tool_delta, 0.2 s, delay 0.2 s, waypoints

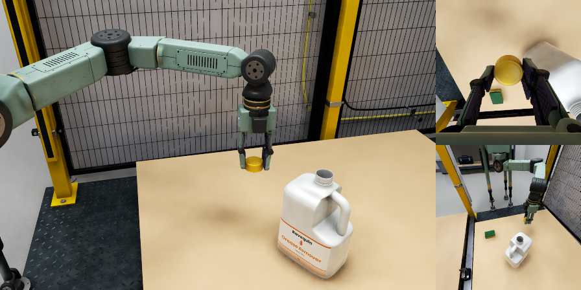R 93 528 809, 0 100 -7, 100 0 10, 45. Camera 953, 0 51 86, 100 0 0

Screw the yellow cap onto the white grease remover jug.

R448586453495497446485
